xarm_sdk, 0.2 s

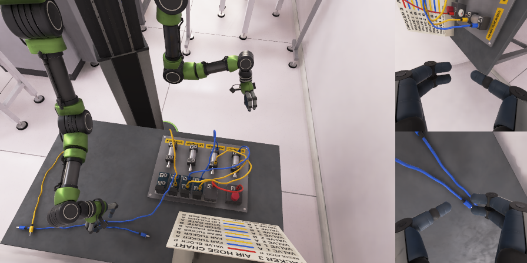R 581 -297 67, 18 -1 -98, 41 -91 9, 31, tips 0 -25 129, 12 23 131, -12 23 131. L 384 479 200, 87 -17 -47, -43 21 -88, 31, tips 0 24 129, 12 -24 130, -12 -24 130. Base. Camera 862 -26 1073, -46 22 -86, 39 92 2
right.set_servo_cartesian([581.3, -297.3, 67.0, 175.0, -9.2, 24.8])
right.set_gripper_position(209)
right.move_thumb(0.0, -24.8, 129.2)
right.move_index(11.5, 23.3, 130.7)
right.move_middle(-11.5, 23.5, 130.6)
left.set_servo_cartesian([383.6, 479.4, 199.8, -118.2, 6.3, -104.3])
left.set_gripper_position(207)
left.move_thumb(0.0, 24.2, 129.4)
left.move_index(11.5, -23.5, 130.2)
left.move_middle(-11.5, -23.5, 130.2)
base.move(0.0, 0.0, 0.0)

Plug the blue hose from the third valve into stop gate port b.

right.set_servo_cartesian([568.1, -307.3, 44.0, 176.6, -2.6, 24.6])
right.move_thumb(0.0, -24.3, 128.6)
right.move_index(11.5, 23.5, 131.0)
right.move_middle(-11.5, 23.4, 130.7)
left.set_servo_cartesian([383.9, 479.4, 199.7, -118.2, 6.3, -104.2])
left.set_gripper_position(210)
left.move_thumb(0.0, 24.4, 129.5)
left.move_index(11.5, -23.8, 130.3)
left.move_middle(-11.5, -23.8, 130.3)
